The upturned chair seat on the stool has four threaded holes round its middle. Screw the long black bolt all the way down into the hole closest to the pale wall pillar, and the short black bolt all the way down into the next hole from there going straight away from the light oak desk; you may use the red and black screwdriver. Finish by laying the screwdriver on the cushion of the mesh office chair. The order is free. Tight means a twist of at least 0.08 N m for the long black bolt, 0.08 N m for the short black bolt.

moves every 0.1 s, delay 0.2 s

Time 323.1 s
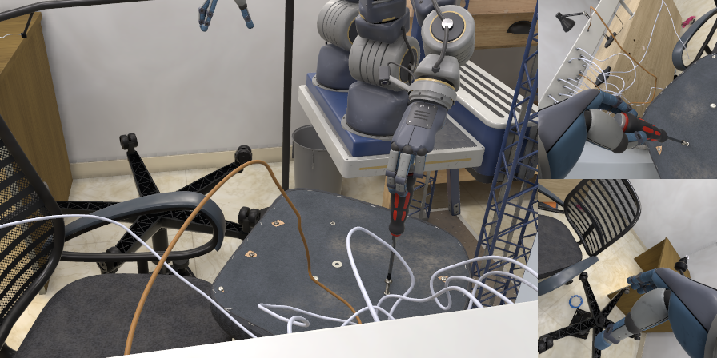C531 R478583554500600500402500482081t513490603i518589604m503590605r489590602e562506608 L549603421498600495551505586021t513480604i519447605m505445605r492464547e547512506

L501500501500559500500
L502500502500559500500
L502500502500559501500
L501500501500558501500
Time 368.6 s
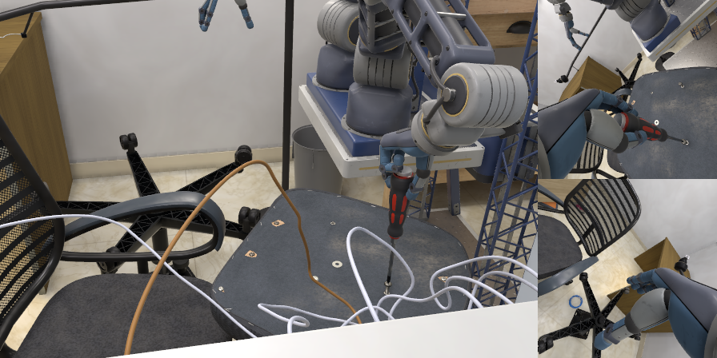C531 R478583554500600500402500482081t513490603i518589604m503590605r489590602e562506608 L549604422497600504546504412021t513480604i521447605m506445605r492464547e545536471

L501498501500495500500
L500498501500475500500
L500498500500454501500
L501498500500444501500
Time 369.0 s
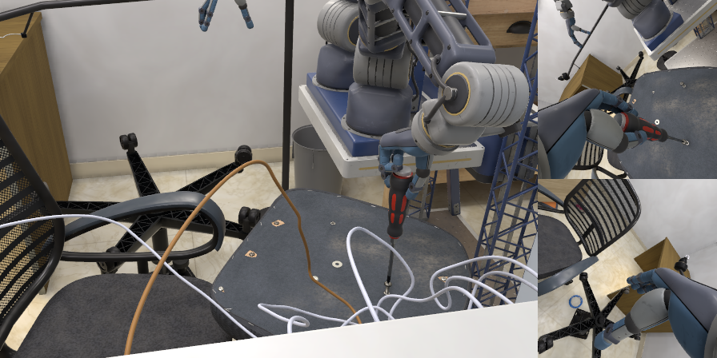C531 R478583554500600500402500482081t513490603i518589604m503590605r489590602e562506608 L549604422497600503560504420021t513480604i521447605m506445605r492464547e546535472

L500498500500442500500e506473529
L500498500500442500500
L500498500500443500500
L500498500499443500500
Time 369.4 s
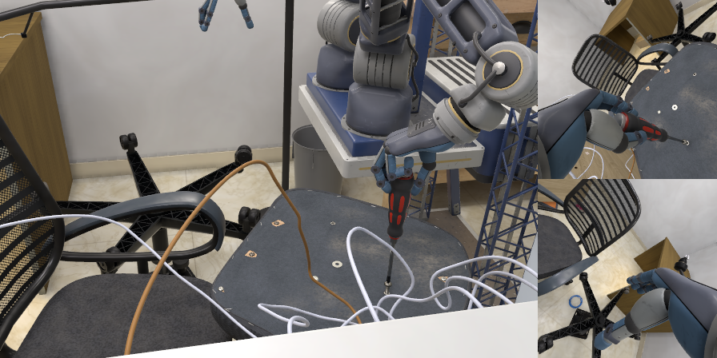C531 R478583554500600500402500482081t513490603i518589604m503590605r489590602e562506608 L549604421495600499600505493021t513480604i521447605m506445605r492464547e548524483

L500498500499442500500
L501499500500442500500
L502499500500446500500
L502500500500467500500
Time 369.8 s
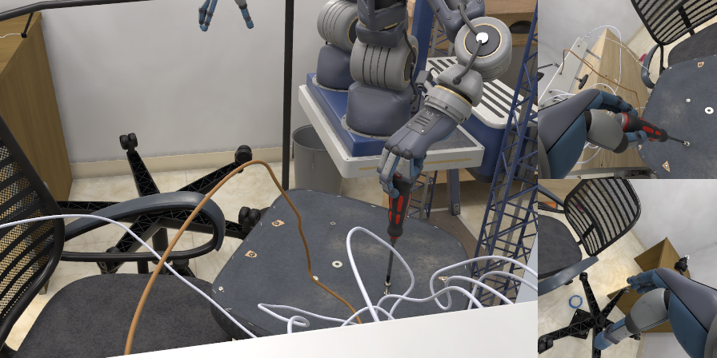C531 R478583554500600500402500482081t513490603i518589604m503590605r489590602e562506608 L549604421497600496569505572021t513480604i521447605m506445605r492464547e546514502

L501501500499492500500
L501500500499523499500
L500500500500547499500
L501500500500557500500
